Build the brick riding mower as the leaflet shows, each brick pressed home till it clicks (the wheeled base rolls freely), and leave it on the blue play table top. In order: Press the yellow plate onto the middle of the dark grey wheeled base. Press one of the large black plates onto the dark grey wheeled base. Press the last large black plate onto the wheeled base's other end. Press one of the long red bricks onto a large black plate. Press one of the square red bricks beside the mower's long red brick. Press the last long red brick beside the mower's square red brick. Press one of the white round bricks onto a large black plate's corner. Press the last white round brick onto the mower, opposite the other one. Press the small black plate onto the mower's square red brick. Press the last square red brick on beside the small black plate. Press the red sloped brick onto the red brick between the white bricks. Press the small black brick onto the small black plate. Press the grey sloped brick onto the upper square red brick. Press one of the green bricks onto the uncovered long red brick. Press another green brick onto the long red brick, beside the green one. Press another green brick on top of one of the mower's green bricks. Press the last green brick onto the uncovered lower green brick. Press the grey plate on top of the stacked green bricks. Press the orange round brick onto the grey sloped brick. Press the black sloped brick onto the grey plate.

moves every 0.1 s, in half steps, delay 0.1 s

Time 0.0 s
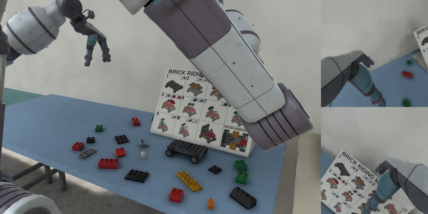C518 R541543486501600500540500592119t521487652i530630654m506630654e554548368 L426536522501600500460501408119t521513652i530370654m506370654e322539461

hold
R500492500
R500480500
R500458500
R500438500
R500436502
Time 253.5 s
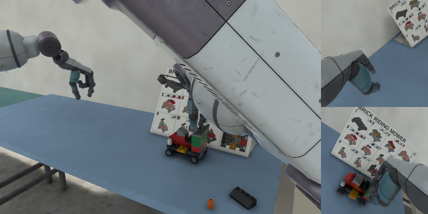C518 R527584438500600500553500585018t525532636i525585639m509554593e550542307 L411571510500600500435500424020t521470653i523414655m509446593e292524436

Ri501498496
Ri501497497
Rt499501499
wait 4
R500504500
hold
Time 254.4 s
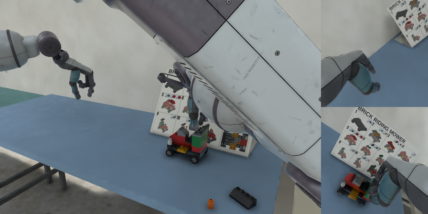C518 R527584438500600500553500585014t524534633i526583636m509554593e550542307 L411571510500600500435500424020t521470653i523414655m509446593e292524435

R498504498
hold
hold
R500484500
R500466500e512488509
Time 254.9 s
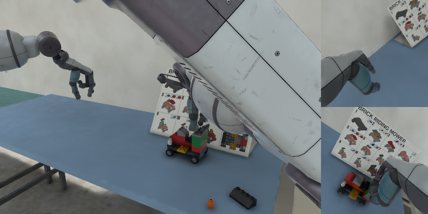C518 R527584438500600500553500585014t524534633i526583636m509554593e550542307 L411571510500600500435500424020t521470653i523414655m509446593e292524435

R502458502e516484512
R500464500
R500476500
hold
hold
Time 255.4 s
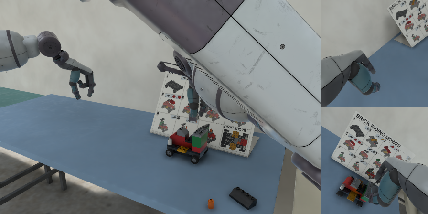C518 R527575438500600500553500585014t524534633i526583636m509554593e552540308 L411571510500600500435500424020t521470653i523414655m509446593e292524436

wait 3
Rt500499502i499502502
Rt501492510i498511512
Rt501480518i496528518
Rt499465518i497538514
Rt500465509i499531504
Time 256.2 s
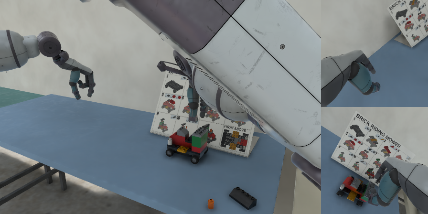C518 R527575438500600500553500585039t525520648i522604652m509554593e552540309 L411571510500600500435500424020t521470653i523414655m509446593e292524436

Rt498474500i500514499
Rt498487498i500506499
Rt498494499
Ri500502500
Ri500501500
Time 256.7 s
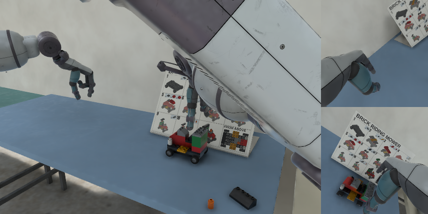C518 R527575438500600500553500585085t522487652i521629653m509554593e552540309 L411571510500600500435500424020t521470653i523414655m509446593e292524436

R500500498t500506501i500492502
R501500494t500509501i500488502
R501500488500498500500t500511501
R499502477500494500500t500511500i500492500
R499502467500488500500t499511500i500492500
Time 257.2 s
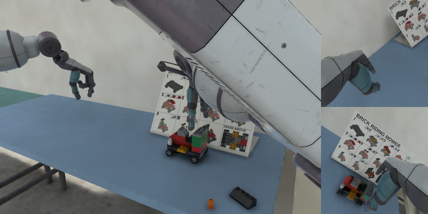C518 R527575436500600500552500585068t522497653i522617655m509554593e553539305 L411571510500600500435500424020t521470653i523414655m509446593e292524435

R500500455500484500500t499511500i500490500
R500500445500480500500t500511500i500490500
R502504435500476502500t500511500i500490500
R501502431500474502500t500510500i500490500
R501502429500472502500t500510500i500489500
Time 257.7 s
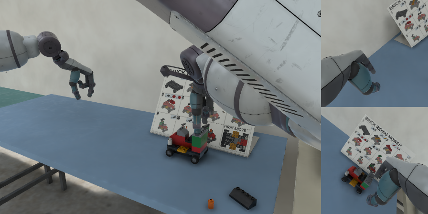C518 R527576422501600500536500593043t521515653i522602655m509554593e558527287 L411571510500600500435500424020t521470653i523414655m509446593e292524435

R501502429500472502500t500509500i500489500
R501500429500472502500t500509500i501489500
R502502427500472502500t500509500i501494500
R500502426500472502500t500509500i501494500
R500502426500474502500t500500499i500496499
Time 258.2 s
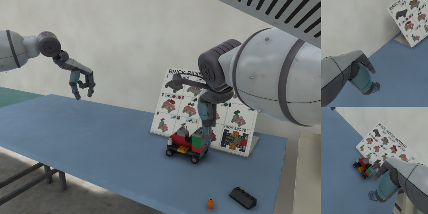C518 R527576402501600500510500600022t521528653i523587655m509554593e563505267 L411571510500600500435500424020t521470653i523414655m509446593e292524435

R501502429500474502500t500499500i500499500
R501508429500472502500t500501500i500498500
R501516431500472502500t500502500i500498500
R502524435500472502500t500501500i500499500
R503536441500472502500t500502500i500499500
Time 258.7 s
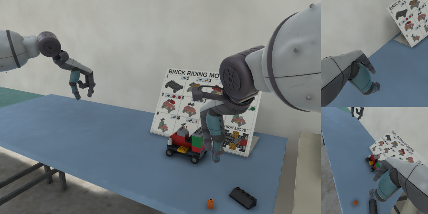C518 R527578384501600500484500599018t521531653i523583655m509554593e564482256 L411571510500600500435500424020t521470653i523414655m509446593e292524435

R503548451500474502500t500504499i500496499
R501554469500478502500t500500501i500499500
R501554486500482500500t500501500
R501546496498488500500t500505499i500496499m500500499
R500534498498494500500t500501500i500501500m499500500
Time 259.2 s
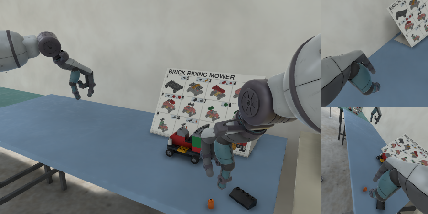C518 R527591374500600500464500593015t521533653i523582655m509554593e564483255 L411571510500600500435500424020t521470653i523414655m509446593e292524436

R500522500m500500501
R500512500500498500500m500500501
hold
hold
R500500500
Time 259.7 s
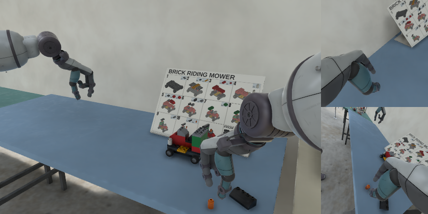C518 R527595374500600500461500592015t521533653i523583655m509554593e563486256 L411571510500600500435500424020t521470653i523414655m509446593e292524436

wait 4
R500498500
hold
hold
hold
R498510502
R495522503
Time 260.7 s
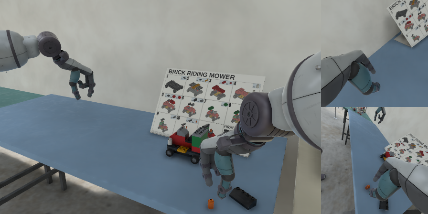C518 R527595374500600500461500592015t521533653i523583655m509554593e563486256 L411571510500600500435500424020t521470653i523414655m509446593e292524436

R493538505
R493548505
R493544503
R496530501
R500514500
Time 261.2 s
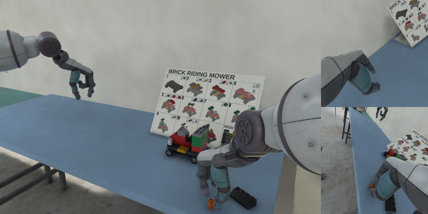C518 R525605375500600500461500592015t521533653i523583655m509554593e562495258 L411571510500600500435500424020t521470653i523414655m509446593e292524436

hold
hold
Rt500503500i500499500
Rt500506500i500496500
Rt500506500
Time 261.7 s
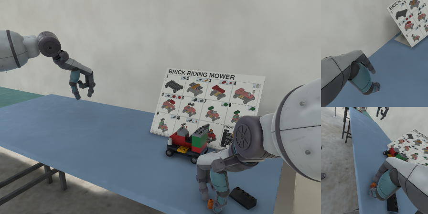C518 R525606375500600500461500592012t521536654i523581655m509554593e562495258 L411571510500600500435500424020t521470653i523414655m509446593e292524436

Rt500506500i500496500
Rt500505500i501496500
Rt500505500i501496500
Rt500505499i501496500
Rt500501499i499500500
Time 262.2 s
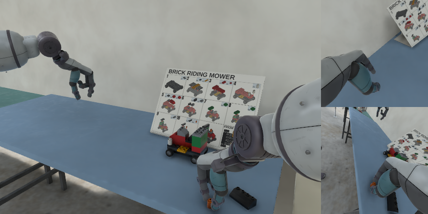C518 R525606375500600500461500592002t521543654i524576655m509554593e562495258 L411571510500600500435500424020t521470653i523414655m509446593e292524436

Rt500506498i500494498m500500498
Rt501511496i502489496m500499496
Rt501515495i502485495
Rt502514496i502487496m500500496
Rm500500496
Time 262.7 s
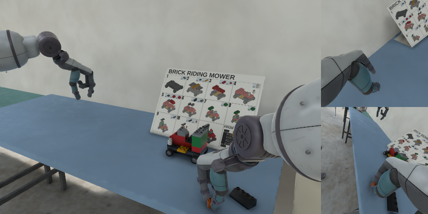C518 R525606375500600500461500592000t521544653i524575654m509554589e562495258 L411571510500600500435500424020t521470653i523414655m509446593e292524436

Rm500500496
Rm500500496
R500498500
R500484500m500500496
R500462502
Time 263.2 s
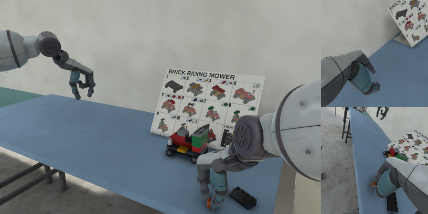C518 R525605375500600500461500592000t521545653i524575654m509554583e562494258 L411571510500600500435500424020t521470653i523414655m509446593e292524436

R499428512m500500496
R495404530
R492406564500502500500m500501498
R485424597e511552552
R481448621500502502500e509590580
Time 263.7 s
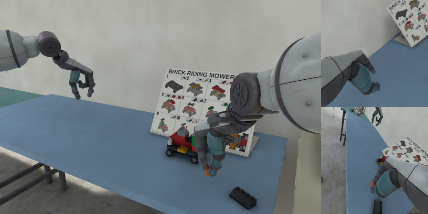C518 R523583388500600500462500593000t521545653i524575654m509555579e565493262 L411571510500600500435500424020t521470653i523414655m509446593e292524436

R481464633e504608601
R480476637500502500500e499608616
R478476635
R478476635500502498500
R479480633
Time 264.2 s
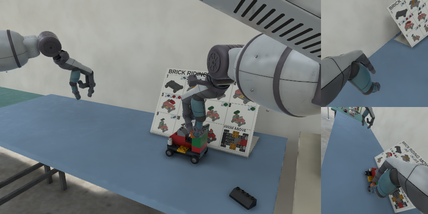C518 R518576424500600499464501593000t521545653i524575654m509555579e564520294 L411571510500600500435500424020t521470653i523414655m509446593e293524436

R480492627
R484506611502502498500
R489522569
R494530527
R499522504
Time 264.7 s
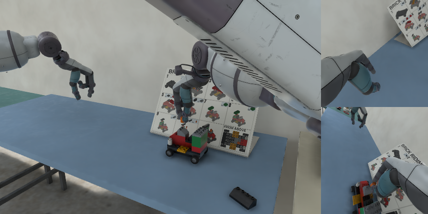C518 R515578448500600499465501594000t521545653i524575654m509555579e559531317 L411571511500600500435500424020t521470653i523414655m509446593e293524436

hold
hold
hold
hold
hold
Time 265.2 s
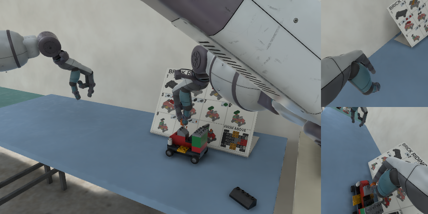C518 R515579448500600500465500594000t521545653i524575654m509555579e559531317 L411571510500600500435500424020t521470653i523414655m509446593e292524435

hold
R500502498502500502500
R500504500503500503500
R500508500506500501500
R498510500
hold
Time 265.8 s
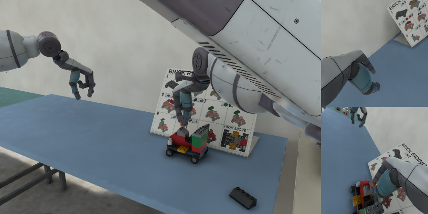C518 R515580448499600503465497594000t521545653i524575654m509555579e559532315 L411571510500600500435500424020t521470653i523414655m509446593e292524435

hold
hold
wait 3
R500502500502500500500
hold
R500504500
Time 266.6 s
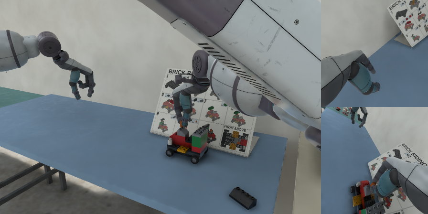C518 R514581448499600504465496594000t521545653i524575654m509555579e558532314 L411571510500600500435500424020t521470653i523414655m509446593e292524435

R500506500
R500508498
R500510498
R500512498
hold
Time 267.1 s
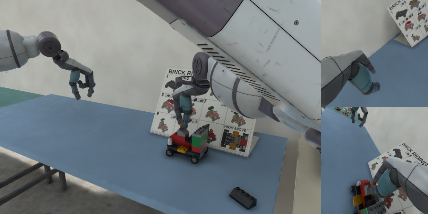C518 R514583448499600504465496594000t521545653i524575654m509555579e558533314 L411571510500600500435500424020t521470653i523414655m509446593e292524435

Rt503512496m500501499
R500506500
hold
hold
R500504500
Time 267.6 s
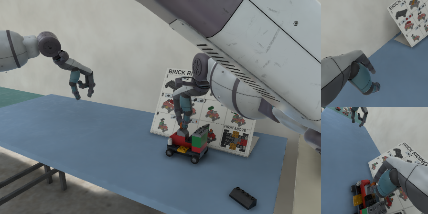C518 R514583448499600504465496594000t521545652i524575654m509556578e558533314 L411571510500600500435500424020t521470653i523414655m509446593e292524435

R500502500t503509498i502490497
Rt501503499i501496499
R500500500t500499500i500501500
hold
hold
R500500500t500499500i500501500
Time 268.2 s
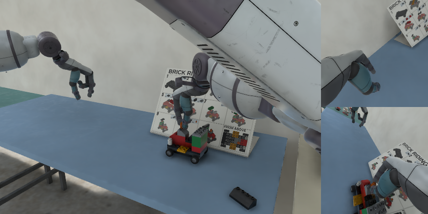C518 R514583448499600504465496594003t521543653i524577655m509556578e558533314 L411571510500600500435500424020t521470653i523414655m509446593e292524435

hold
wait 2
R500492500
R500480500t500499500i499501500
R503460495t500494500i499505500m500499503
R508450483t500489500i498509500m500497506
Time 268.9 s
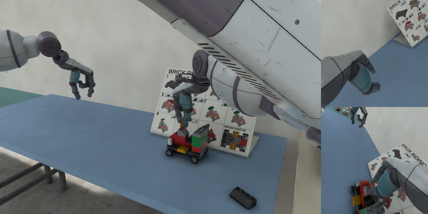C518 R515578447499600504465496594007t521541653i523579655m509556579e559531314 L411571510500600500435500424020t521470653i523414655m509446593e292524435

R523454460498498500500t500487500i498511500m500499509
R537470434498494500500t500487500i498512500m500500505
R545492418498494502500t500487500i499512500m500501508
R546510414498494502500t500488501i499511500
R546520414498494500500t501488501i500511500m500500505e515444413
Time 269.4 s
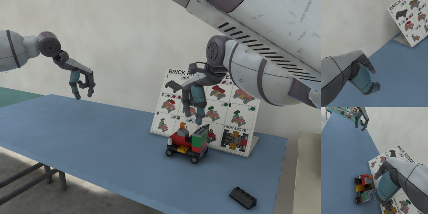C518 R524572430499600503461497592035t521521653i521598655m509554591e565520296 L411571510500600500435500424020t521470653i523414655m509446593e292524435

R545522416498494500500t500489500i500511500
R545522416498494502500i500506500
R546524414498494502500
R546522414498494500500t500498500
R546522414498494500500
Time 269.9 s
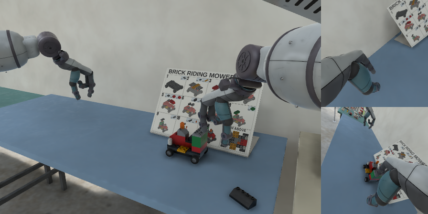C518 R536578407500600502456498590050t521510653i521607655m509554592e567503275 L411571510500600500435500424020t521470653i523414655m509446593e292524435

R545524416498494500500
R545526416498494500500
R542532419496494499500
R539540425496494499500
R529548445
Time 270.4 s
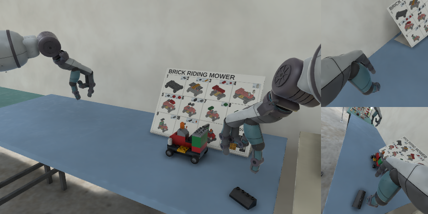C518 R547586385500600500450500587051t521509653i521607655m509554592e565488261 L411571510500600500435500424020t521470653i523414655m509446593e292524435

R518550465498498500500
R508540483
R503526497500498500500
hold
R500504500
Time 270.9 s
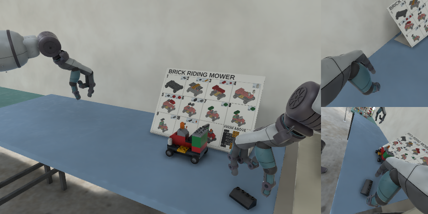C518 R550595380500600500449500586051t521509653i521607655m509554592e565490260 L411571510500600500435500424020t521470653i523414655m509446593e292524435

hold
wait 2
R496508501
R491520502
R489540504
R489550504500498500500
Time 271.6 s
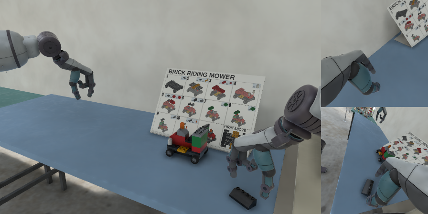C518 R549598380500600500449500586051t521509653i521607655m509554592e564493261 L411571510500600500435500424020t521470653i523414655m509446593e293524435

R494544501
R498528500
R500514500
hold
hold
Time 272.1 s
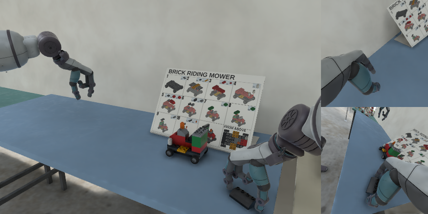C518 R548606381500600500448500586051t521509653i521607655m509554592e563498262 L411571510500600500435500424020t521470653i523414655m509446593e293524435

Rt500502500i500499500
Rt500505500i500496500
Rt500509500i500492500
Rt500511500i500490500
Rt500511500i500489500
Rt501502500i501497500
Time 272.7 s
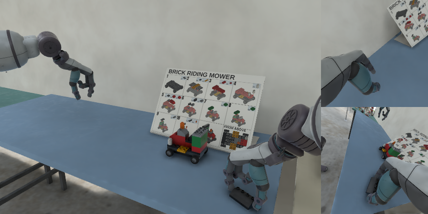C518 R548606381500600500448500586038t521518653i521599655m509554592e563498262 L411571510500600500435500424020t521470653i523414655m509446593e293524435

Rt501512498i502487498m500500498
Rt502524496i504476496m500499496
Rt502530494i504471494
Rm500500496
Rt503532493i504469493m500500496
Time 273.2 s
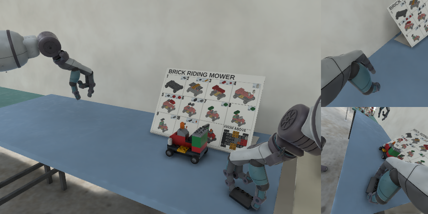C518 R548606381500600500448500586035t521519653i522597655m509553589e563498262 L411571510500600500435500424020t521470653i523414655m509446593e293524435

Rm500500496
Rm500500496
R500498500
R500484500m500500496
R500462500500494500500
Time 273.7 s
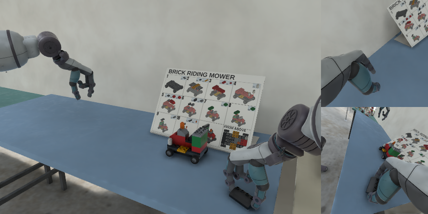C518 R547606381500600500448500586035t522520653i522597655m509554583e563497262 L411571510500600500435500424020t521470653i523414655m509446593e293524435

R499430504500476500500e512468503
R497408514500454500500m500501498e515478516
R491406531498436500500e516512540
R484416546498424502500e515548569
R477434567498418502500m500501499e516574604
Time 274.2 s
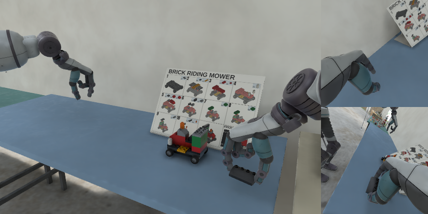C518 R546585385501600501420500560036t522520653i522597655m509555579e567496269 L411571510500600500435500424020t521470653i523414655m509446593e293524435

R472452582498418502500e515584636
R468468591496420501500
R467478595496420499500
R466482597498418500500
R464484597498418498500
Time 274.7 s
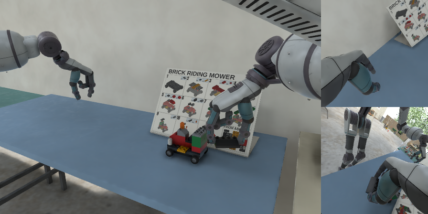C518 R539575407499600501401500489036t522520653i522597655m509555578e568516309 L411571510500600500435500424020t521470653i523414655m509446593e293524436

R462486596497418497500
R464488597497420497500e476500673
R464498597498424498500e483466662
R468508589499432496500e486442644
R479520559499454496500e491448598
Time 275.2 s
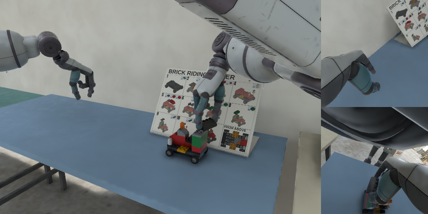C518 R530573432499600500434499425036t522520653i522597655m509555578e563512352 L411571510500600500436500424020t521470653i523414655m509446593e293524436

R492528525500478498500e497466549
R499522504e501484515
hold
hold
hold
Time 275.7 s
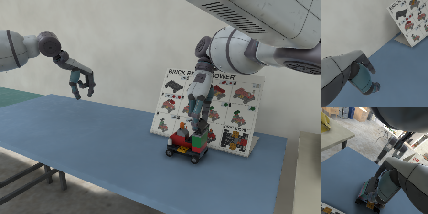C518 R528577437500600500446500416036t522520653i522597655m509555578e563507358 L411571510500600500435500424020t521470653i523414655m509446593e293524435

hold
hold
hold
R500502500
R500504502500498502500e503488507
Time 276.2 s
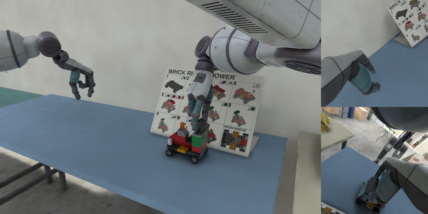C518 R528578437500600500446500416036t522520653i522597655m509555578e563507358 L411571510500600500435500424020t521470653i523414655m509446593e293524435

R500508502e504482509
R500508502e505484507
R500506500
R500502500
hold
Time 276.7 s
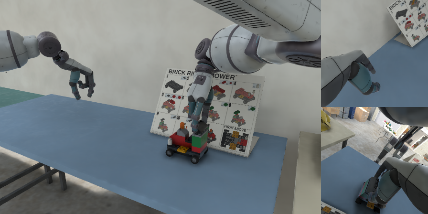C518 R528580438499600500447499415036t522520653i522597655m509555578e564505360 L411571510500600500435500424020t521470653i523414655m509446593e292524436

hold
hold
R500500500e504492501
R500500498e506484501
R502500498e505482503
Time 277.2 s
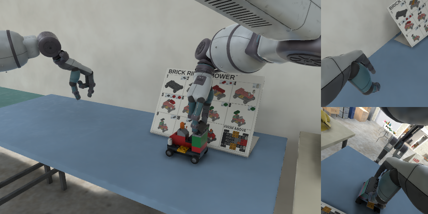C518 R527580437499600500447499416036t522520653i522597655m509555578e564503360 L411571510500600500435500424020t521470653i523414655m509446593e292524436

R502502500e503484503
R500506500e502492502
R500508500
R500510500
R500514500
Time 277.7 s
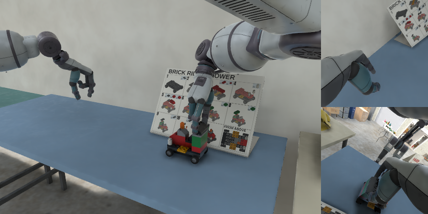C518 R528581437499600500446499416036t522520653i522597654m509555578e565501361 L411571510500600500435500424020t521470653i523414655m509446593e292524435

R502520502
R503526503
R504530501
R504530501
R504530501
